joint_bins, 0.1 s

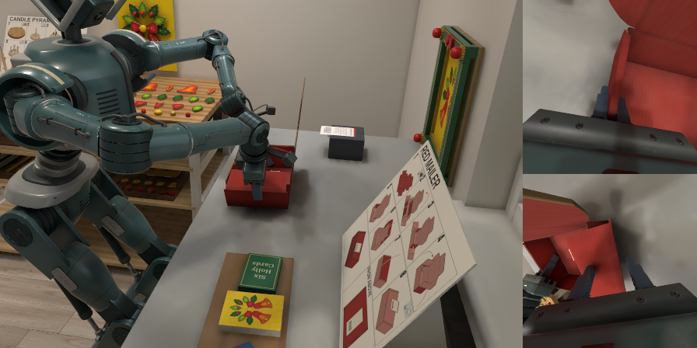R joints 92 32 -100 91 -74 58 -128, 497 -39 861, 2 45 -90, 4 -89 -44, 58. L joints 95 54 -118 121 45 -61 86, 482 223 806, 54 2 -84, 5 -100 0, 9. Torso joints 311. Base. Camera 667 -1045 1408, -14 88 -45, 99 17 2

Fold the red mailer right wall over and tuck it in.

130 126 125 136 114 117 140 119 128 128 128 128 128 128 128 0 128 128 128 128
